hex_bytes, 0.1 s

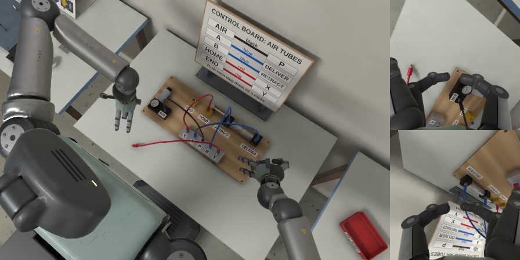R 258 991 194, 22 78 59, -96 29 -3, 18, tips 0 -18 129, 23 102 130, 0 17 131, -23 101 131. L -290 1047 437, -20 97 17, 18 -14 97, 17, tips 0 18 129, 23 -103 129, 0 -17 131, -23 -102 129. Base. Camera 1182, -1 95 30, 100 1 0

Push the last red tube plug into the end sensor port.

8976DC78A8D4912801DAD8008008008008008008008008008008008007706BC83B8D083C869DC5800800800800800800800800800800800800800800800
